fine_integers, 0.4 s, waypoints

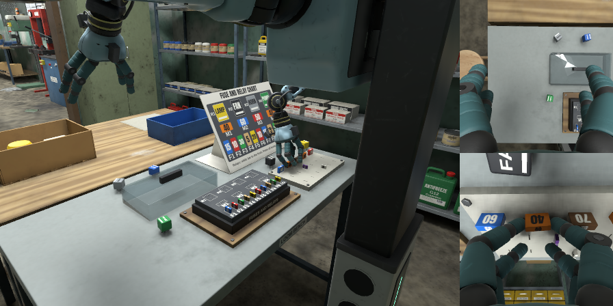R 277 -294 44, -38 0 -93, 0 -100 0, 26, tips 18 -19 131, 19 23 131, -19 19 131, -19 -19 131. L 436 294 368, 45 0 -89, 0 -100 0, 112, tips 19 66 131, 19 -66 131, -19 -66 131, -19 66 131. Base. Camera -220 600 491, 62 -69 -38, -74 -67 0
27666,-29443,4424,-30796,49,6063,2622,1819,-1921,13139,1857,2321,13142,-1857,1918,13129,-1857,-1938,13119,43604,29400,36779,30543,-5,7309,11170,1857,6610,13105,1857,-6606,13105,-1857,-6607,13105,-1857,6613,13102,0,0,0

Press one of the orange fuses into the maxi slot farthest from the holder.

27685,-29467,4424,-30799,54,6061,775,1818,848,11758,1857,-1688,10975,-1857,-1929,10825,-1857,1909,10914,43584,29391,36786,30540,-4,7312,11170,1857,6610,13105,1857,-6606,13105,-1857,-6607,13105,-1857,6614,13102,-6,-15,-2
